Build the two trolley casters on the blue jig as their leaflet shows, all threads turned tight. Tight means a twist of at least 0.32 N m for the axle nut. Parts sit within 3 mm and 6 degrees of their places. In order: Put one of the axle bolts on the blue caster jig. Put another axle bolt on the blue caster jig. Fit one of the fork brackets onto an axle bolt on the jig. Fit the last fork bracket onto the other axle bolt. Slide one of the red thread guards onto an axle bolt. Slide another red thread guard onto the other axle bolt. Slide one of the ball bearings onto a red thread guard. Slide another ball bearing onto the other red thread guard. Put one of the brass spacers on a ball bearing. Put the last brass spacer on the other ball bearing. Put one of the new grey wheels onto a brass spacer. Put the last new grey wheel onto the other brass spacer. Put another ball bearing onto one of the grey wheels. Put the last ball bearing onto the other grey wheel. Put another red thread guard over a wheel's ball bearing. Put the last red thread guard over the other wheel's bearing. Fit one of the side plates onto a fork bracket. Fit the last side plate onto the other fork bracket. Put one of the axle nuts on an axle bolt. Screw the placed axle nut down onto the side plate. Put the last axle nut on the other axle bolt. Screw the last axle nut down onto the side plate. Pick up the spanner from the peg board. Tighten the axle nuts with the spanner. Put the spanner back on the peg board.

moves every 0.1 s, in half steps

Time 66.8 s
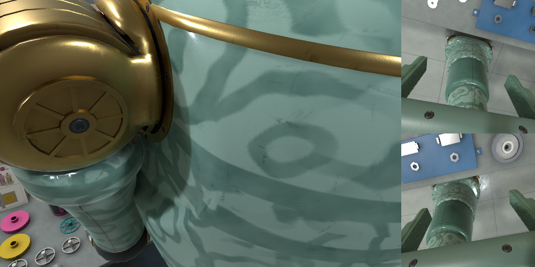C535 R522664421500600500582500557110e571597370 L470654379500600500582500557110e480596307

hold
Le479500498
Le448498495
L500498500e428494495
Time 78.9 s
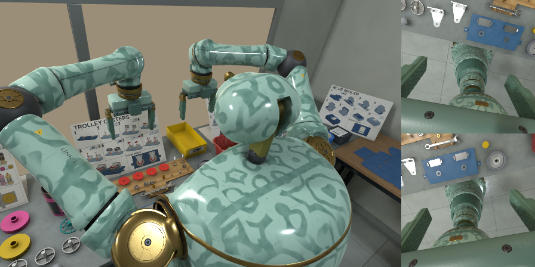C535 R511613434500600500583500556110e583560440 L461613400500600500583500556110e428562336

R503538499e500536504 L501538498e497534503
R501538498e498534504 L500540500e497536503
R500536500e498534504 L500538500e497536503
R500538500e498536504 L501538498e497534503
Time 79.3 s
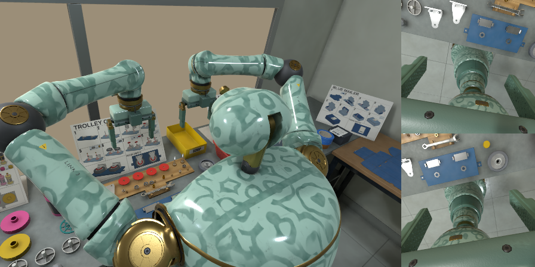C535 R511621434500600500583500556110e583568441 L461622400500600500583500556110e427570336

R501536498e498534504 L501536498e497532501
R501530498e499532502 L501530498e499532502
R501524498e500528500 L503524499e499528502
R501518498e500520500 L503518499e500518500
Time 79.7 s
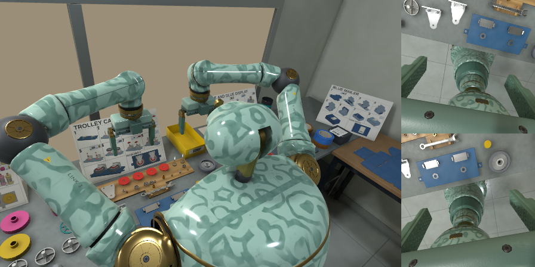C535 R511628434500600500583500556110e583575442 L461629400500600500583500556110e426576337

R501510498 L501510498
hold
hold
R501502498
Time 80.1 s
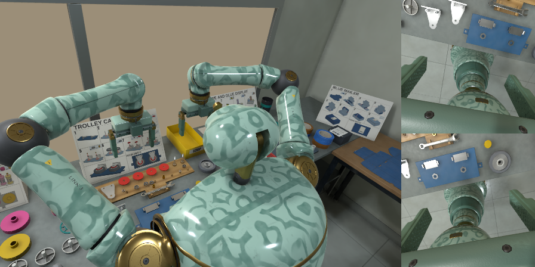C535 R511630434500600500583500556110e583576442 L461630400500600500583500556110e426577336

L500502500
hold
hold
R500506500e501504498 L501504498e502504501
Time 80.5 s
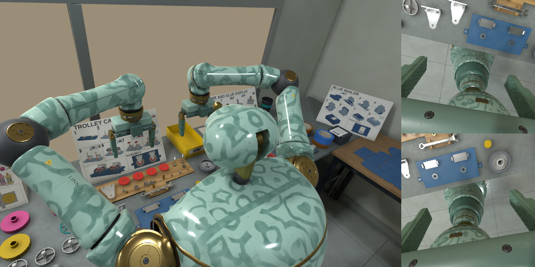C535 R511630434500600500583500556110e583576442 L461630400500600500583500556110e426577337

R500516500e500512500 L500516500e502510501
R500528500e499522502 L499528502e498522504
R499538502e499532506 L499538502498500499500e496532505
R499548502e499540508 L500548500e493540506
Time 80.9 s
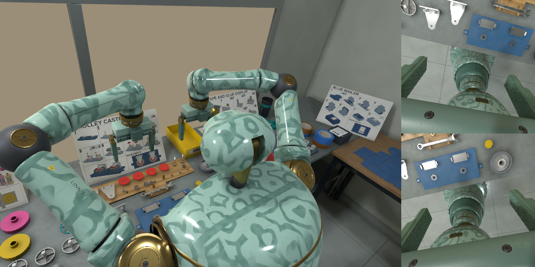C535 R511636434500600500583500556110e582581442 L461636400500600499583500556110e426582337

R500552500e498542510 L500552500e491542505
R500546500e498540510 L500548500e491540505
R500540500498500499500e499538508 L500542500e493538506
R501540498e499538508 L501540498e494538504
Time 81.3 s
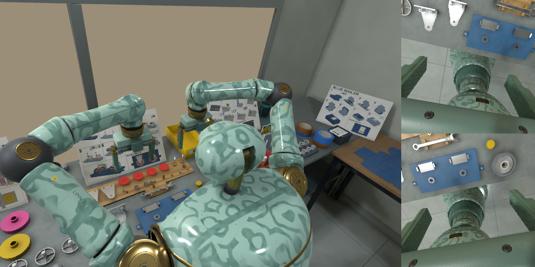C535 R511646434500600500583500556110e582590444 L461647401500600499583501556110e424591338

R500542500e498540510 L500540500e491540505
R500540500e498538510 L500538500e493538506
R500538500e499538508 L500538500e493536506
R503540499e498540510 L501540498e491540505
